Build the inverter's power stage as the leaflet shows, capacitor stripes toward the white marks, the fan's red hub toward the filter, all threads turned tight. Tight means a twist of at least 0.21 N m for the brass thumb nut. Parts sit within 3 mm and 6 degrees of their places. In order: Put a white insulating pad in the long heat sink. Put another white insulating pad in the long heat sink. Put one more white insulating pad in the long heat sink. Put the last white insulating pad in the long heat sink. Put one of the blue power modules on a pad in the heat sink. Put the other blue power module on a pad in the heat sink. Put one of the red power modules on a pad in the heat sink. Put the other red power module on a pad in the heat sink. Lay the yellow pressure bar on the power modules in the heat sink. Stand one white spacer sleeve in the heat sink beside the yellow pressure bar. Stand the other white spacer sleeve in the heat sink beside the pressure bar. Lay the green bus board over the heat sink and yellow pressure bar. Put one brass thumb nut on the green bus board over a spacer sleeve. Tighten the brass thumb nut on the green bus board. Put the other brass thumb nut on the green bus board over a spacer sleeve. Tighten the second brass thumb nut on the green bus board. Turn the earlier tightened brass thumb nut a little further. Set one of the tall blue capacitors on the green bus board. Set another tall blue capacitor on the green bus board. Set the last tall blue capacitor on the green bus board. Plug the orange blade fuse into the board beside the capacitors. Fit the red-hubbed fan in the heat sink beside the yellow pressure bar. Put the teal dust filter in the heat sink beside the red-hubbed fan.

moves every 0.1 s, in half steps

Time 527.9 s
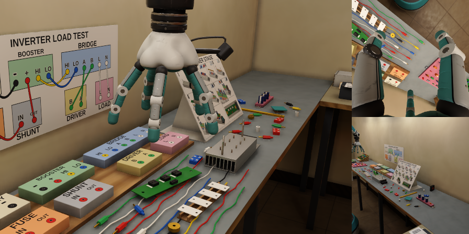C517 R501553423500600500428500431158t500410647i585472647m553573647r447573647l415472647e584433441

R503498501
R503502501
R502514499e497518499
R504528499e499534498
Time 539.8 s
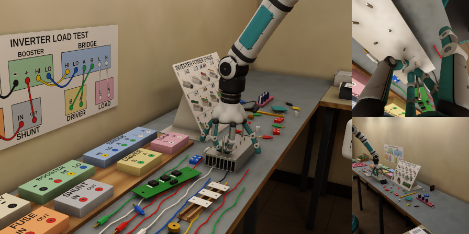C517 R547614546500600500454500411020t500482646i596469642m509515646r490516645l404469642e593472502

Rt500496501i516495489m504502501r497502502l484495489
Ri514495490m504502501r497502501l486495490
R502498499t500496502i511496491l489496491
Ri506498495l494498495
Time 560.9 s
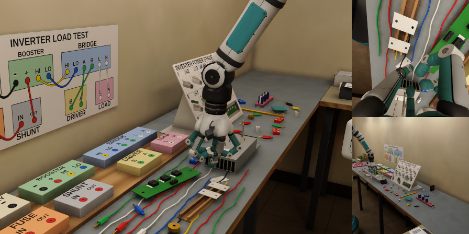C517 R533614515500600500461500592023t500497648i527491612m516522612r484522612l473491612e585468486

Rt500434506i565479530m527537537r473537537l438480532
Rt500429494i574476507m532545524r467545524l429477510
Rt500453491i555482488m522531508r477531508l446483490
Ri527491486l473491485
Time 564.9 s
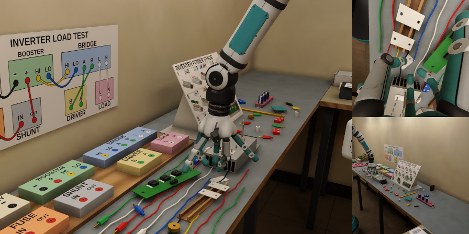C517 R536616518500600500455500589034t500475646i613464629m515520646r485520647l387463629e585469488

R524522516500480500500
R518516512501486502500
R513508506
hold
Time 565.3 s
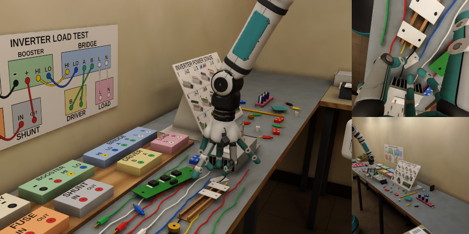C517 R540620520499600500446500584034t500475646i613464629m515520646r485520647l387463629e585470491

hold
hold
R502510499499500498500t500499500m501502500r499501500
R502522499
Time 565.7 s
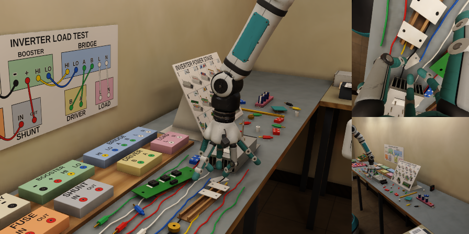C517 R540622520500600500446500584035t500474646i613464629m515521646r485520647l387463629e585471491

R503524501
R503518501r500501500
R504510499
hold
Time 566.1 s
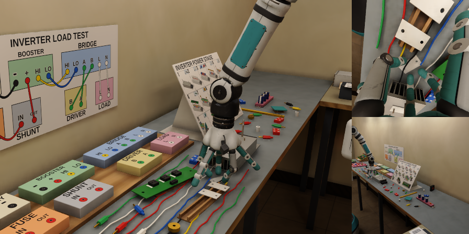C517 R540625520500600500446500584037t500474646i613464629m516522646r485521647l387463629e583474493

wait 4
R503500501
hold
R502500499
R502500499
hold
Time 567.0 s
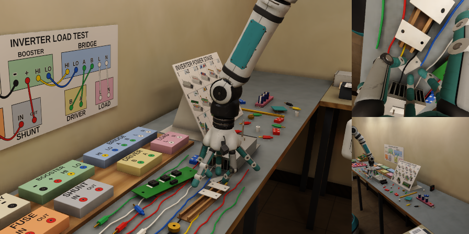C517 R540626520500600500446500584037t500474646i613464629m516522646r485521647l387463629e583474493

hold
Rt500503500m498498500r502497500
Rt500504500m497496500r503496500
Rt500504500r503496500
Rt500504500m497496500r503496500
Rt500504500m497496500r503496500
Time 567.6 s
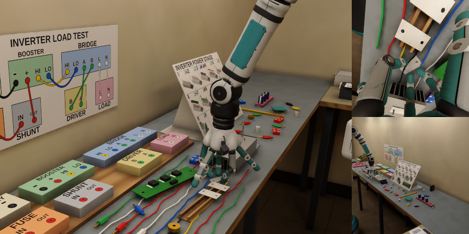C517 R540626520500600500446500584027t500479646i613464629m513518646r488517647l387463629e583474493

Rt500504500m497496500r503496500
Rt500504500m497496500r503496500
Rt500504500m497496500r500499500
Rt500501499m499499499r501498499
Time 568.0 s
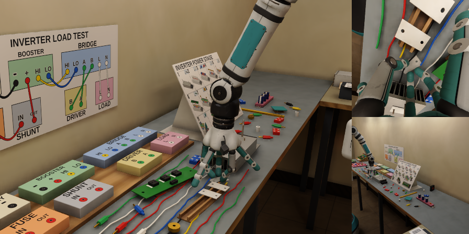C517 R540626520500600500446500584020t500482647i613464629m510515648r490515647l387463629e583474493

R502502499t500504497i498500502m498496497r503496497l501500501
Rt500507496i494501505m497494496r505493496l504502504
Rt500509496m496493496r505493496l507503506
Ri494502505l507503506
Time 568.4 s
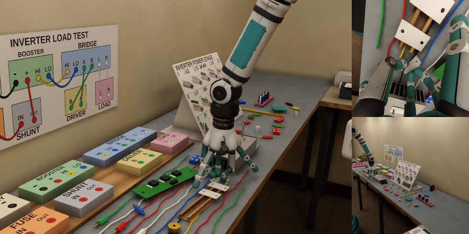C517 R540626520500600500446500584019t500482646i608465633m509515646r491515647l391465633e582474493

Ri494502505l506502505
Ri494502505l506502505
Ri494502504l506502504
Ri494502504l504501502
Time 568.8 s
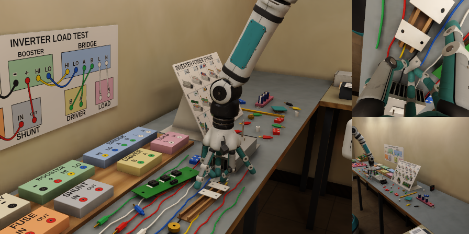C517 R540626520500600500446500584018t500482647i602467638m508515646r492515646l399468639e582474493

Ri494502504l502500501
Ri493502504l505501503
hold
hold
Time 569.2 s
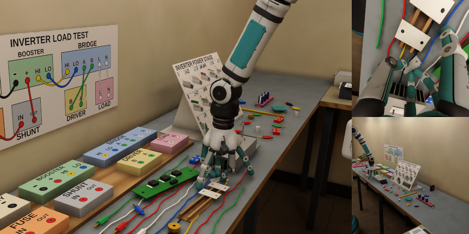C517 R540626520500600500446501584018t500482647i593469643m508515646r492515646l405469643e582475493

Ri497501502
hold
hold
R505476502500504500500
R509452505501510502500i501500499l501501500
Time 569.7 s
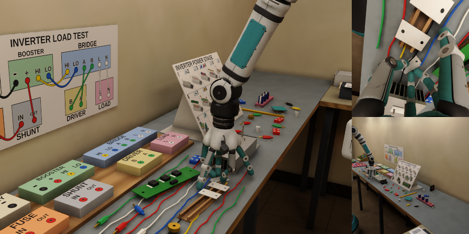C517 R540624520500600499447501585018t500482647i591470645m508515646r492515646l406469643e583473492

R513428512501520502500
R515414518500530500500t500509495i500500499l502501501
R512414525500536500500i498501501l504501502
R507420529500538500500
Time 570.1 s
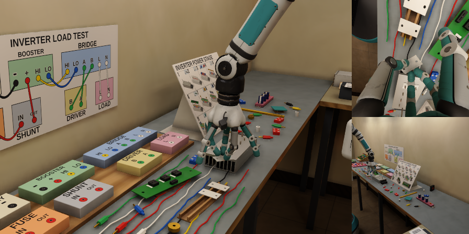C517 R542608524499600500465500594018t500482647i591470644m508515646r492514646l408470644e592463489

R509430535500538500500
R517438538500538500500
R529448540500538500500
R538456543500538500500
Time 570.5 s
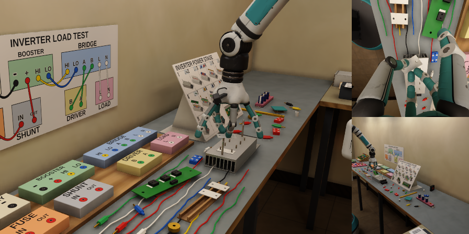C517 R546594532499600500493500600018t500482647i590471645m508515646r492514646l410471645e600457488

R541480549500536500500
R537506556500536500500
R529530562500538500500
R520546561500538500500
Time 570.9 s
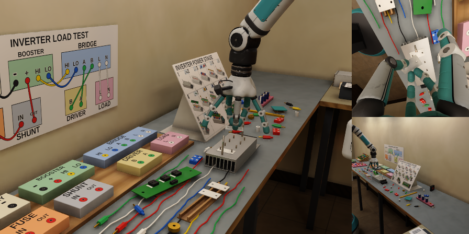C517 R553594544499600500521500598018t500482647i590471645m508515646r492514646l410471645e603458494

R510558558500536500500
R506562554502532499500
R503554542502524499500
R501540525501514502500
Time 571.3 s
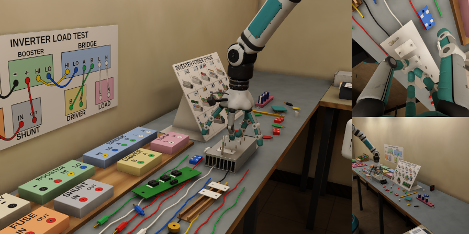C517 R554607555500600500543500590018t500482647i590471645m508515646r492514646l410471645e599468504

R503520512501506502500
R501504504
hold
hold
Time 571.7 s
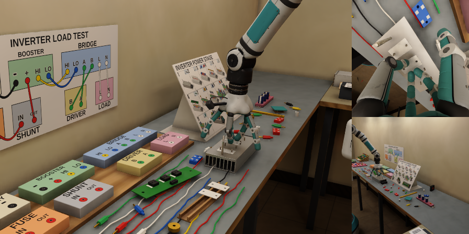C517 R554610557499600500546500589018t500482647i590471645m508515646r492514646l410471645e598471506

hold
R499500498
R499502498
R499502498
R502502499
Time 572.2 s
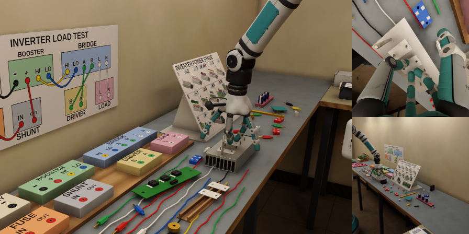C517 R553611557499600500546500589018t500482647i590471645m508515646r492514646l410471645e598471506

R502504499
R502508499
R502508499
R502498499
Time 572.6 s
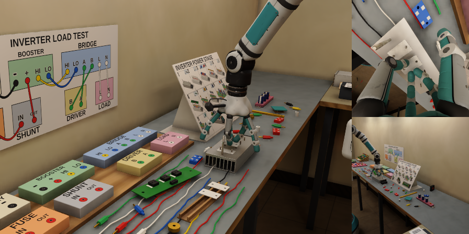C517 R553612557499600500546500589017t500482647i590471645m508514646r493514646l410471645e597472506

hold
hold
hold
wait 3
R503502501
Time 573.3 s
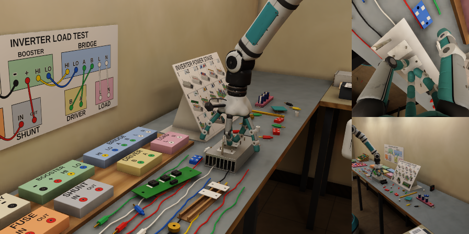C517 R553611557499600500546500589017t500482647i590471645m508514646r493514646l410471645e597472506

R504504500
R504508500
R504512500500498500500
R502498499500500500500
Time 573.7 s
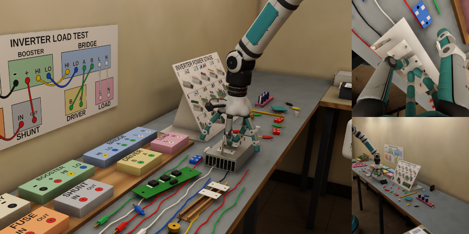C517 R553612557499600500545500589017t500481647i590471645m508513645r493513645l410471645e597472506

hold
hold
hold
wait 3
R504502499500498500500
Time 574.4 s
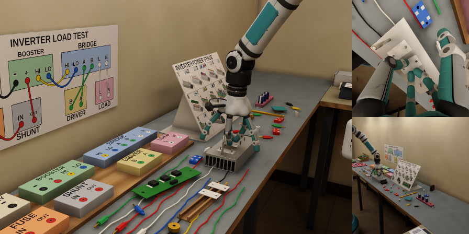C517 R553612557499600500546500589017t500481647i590471645m508513645r493513645l410471645e597472506

R504506499
R504510499
R502498499
hold
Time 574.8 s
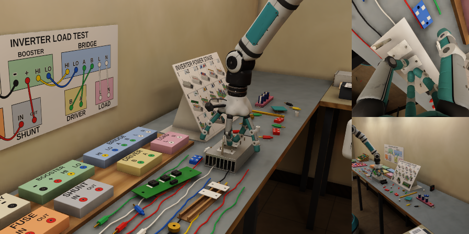C517 R553612557499600500545500589017t500481647i590471645m508513645r493513645l410471645e597472506

hold
hold
hold
hold
R504494499
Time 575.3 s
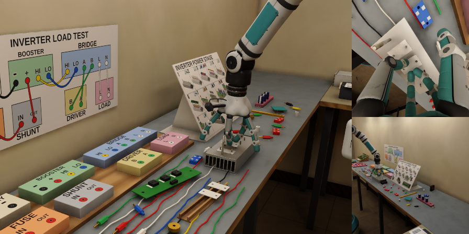C517 R553611557499600500545500589017t500481647i590471645m508513645r493513645l410471645e597472506

R504488499
R502488499
hold
hold
hold
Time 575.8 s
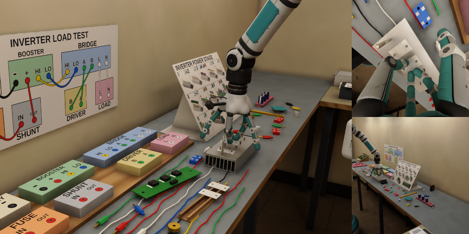C517 R553610557499600500545500589017t500481647i590471645m508513645r493513646l410471645e598471506

R503500501
R506502504491502506500
R507504506484502508500
R505504507488502507500
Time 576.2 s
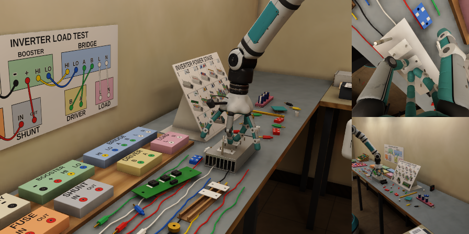C517 R554611558496600493546508589017t500481647i590471645m508513645r493513646l410471645e599472508

R501504504
R502506499498500501500
R502506499
R502508499
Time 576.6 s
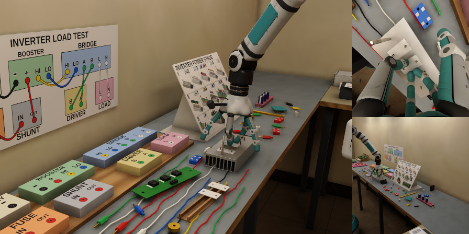C517 R554613558495600492546510588017t500481647i590471645m508513645r493513646l410471645e599474509

R502508499
R502508499
R502506499
R502504499
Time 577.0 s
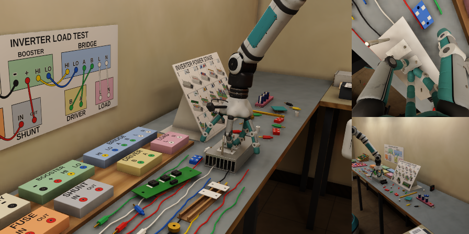C517 R554614558495600492546509588017t500481647i590471645m508513645r493513645l410471645e598475510

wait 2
Rt500508496i502499499m499496498r501495498l498499499
Rt500504497i511496494m501499499r498499499l489496494
Rt500499499i515495491m504503501r496503501l485495491
Rt500498500i518494487m505504501r495504501l481494486
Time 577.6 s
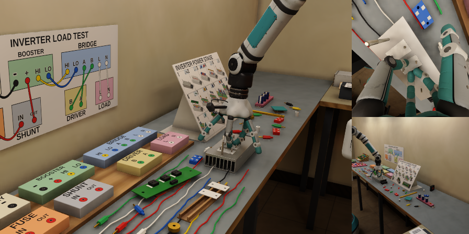C517 R553614558495600492546509588018t500481646i599468640m508514645r492514645l401468640e598475510

Rt500497500i513496489m505505502r494505502
Ri509497493m505505502r494505502l491497492
Rt500499500
Rm504504502r495504502
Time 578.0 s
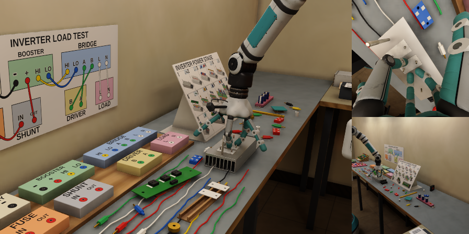C517 R553614558495600492546509588026t500478646i612463630m512517646r488516646l388463629e598475510

hold
Rr496504502
Rm503503502
R502492499t500497500m506507502r495507502
R502476499r494507502
R488464496m503504501r498504501
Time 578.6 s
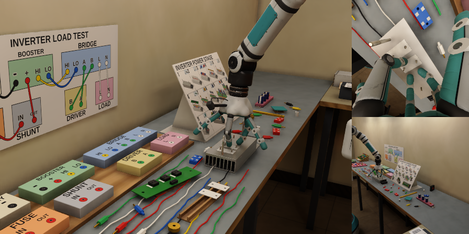C517 R553612558495600492546509588037t500476646i612463629m517522648r483522647l387463629e599474509

R465466488m499499499r502499499
R439474477m497497499r503497499
R420486465
R411494453502502499500
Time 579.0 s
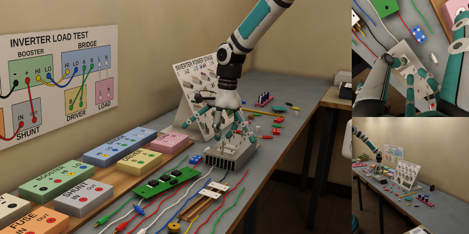C517 R541607553495600492546509588035t500475646i612463629m515521647r485521647l387463629e594473505

R409498443
R412502436504502499500
R420506428504504499500
R437508417504504499500
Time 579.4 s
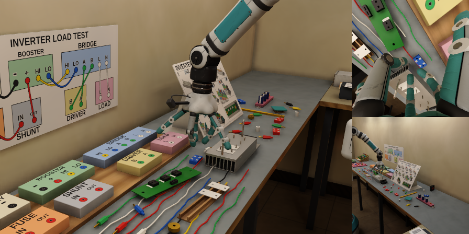C517 R522608539497600495548506587034t500475646i612463629m515520647r485520647l387463629e584476497

R457510407504504499500
R484512399504504499500
R510512395502504499500
R531512398502504499500
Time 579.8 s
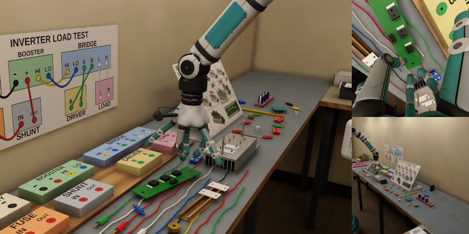C517 R517611518498600497551503586034t500475646i612463629m515520647r485520647l387463629e580473487

R546512403504504499500
R553512410
R554514419502502499500
R545516435
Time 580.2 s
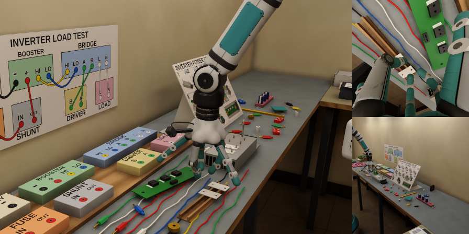C517 R528614498499600500553500585034t500475646i612463629m515520647r485520647l387463629e582467477

R529518454
R516514474
R507506491499502498500
hold
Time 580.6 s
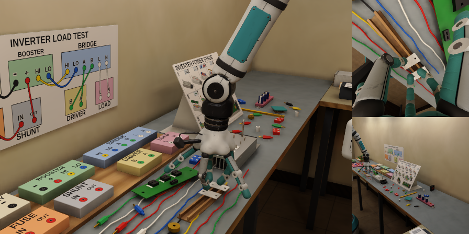C517 R532617492500600500553500585034t500475646i612463629m515520647r485520647l387463629e581466475

R502498499500500500500
hold
hold
R502510499
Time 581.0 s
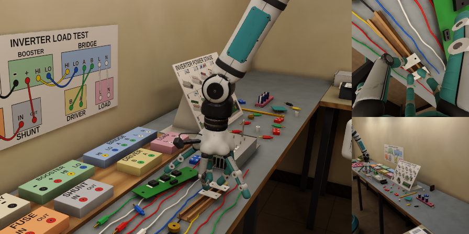C517 R531617492500600500553500585034t500475646i612463629m515520647r485520647l387463629e581467475

R504522500
R504524500
R502518499
R502510499
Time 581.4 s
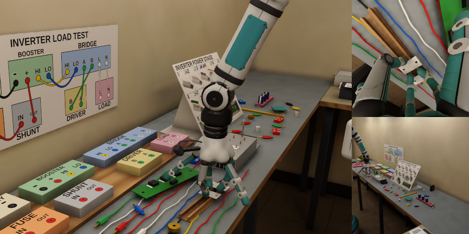C517 R532622492500600500553500585034t500475646i612463629m515520647r485520647l387463629e578470476

hold
R503498501
hold
Rt500501500m499499500r501499500
Rt500505500m497496500r503496500
Rt500508500m495493500r505493500
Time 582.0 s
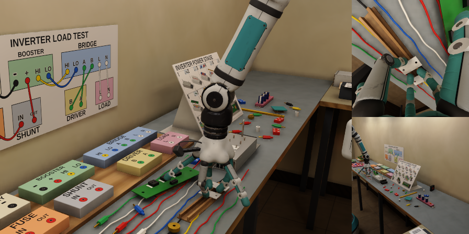C517 R532622492500600500553500585031t500477646i612463629m514519647r486519647l387463629e578470476

Rt500510500m494491500r506491500
Rt500506500m497495500r504495500
Rt500502498i499500501m499498498r501498498l502501502
Rt500505495i496502504m497496495r503496495l505502504
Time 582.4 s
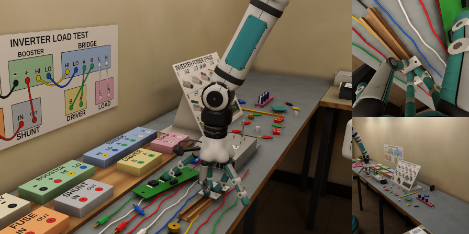C517 R532622492500600500553500585020t500483648i612463629m510515648r490515648l387463629e578470476

Rt500507495i494502505m496494495r503494495l506502505
Ri494502505m497494496l506502505
Ri494502505l506502505
Ri494502505r502495497l506502505
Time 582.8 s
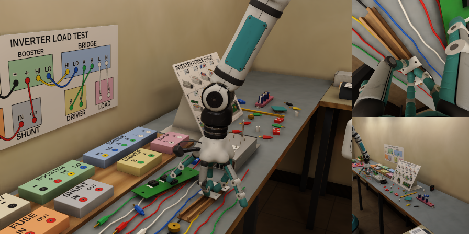C517 R532622492500600500553500585019t500482646i606466635m508515646r491515646l395466635e578470476

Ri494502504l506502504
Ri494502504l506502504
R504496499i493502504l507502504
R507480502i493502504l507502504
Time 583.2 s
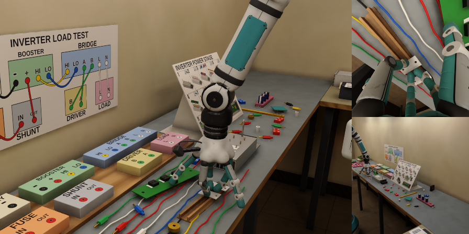C517 R532622492500600500553500585019t500482646i598468640m509515646r491515645l402468640e578470476

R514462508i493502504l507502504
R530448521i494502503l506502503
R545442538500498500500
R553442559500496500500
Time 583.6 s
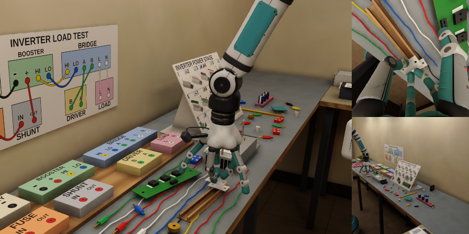C517 R537612496500600500553500585019t500482646i591471644m509515646r491515645l410471644e586462476

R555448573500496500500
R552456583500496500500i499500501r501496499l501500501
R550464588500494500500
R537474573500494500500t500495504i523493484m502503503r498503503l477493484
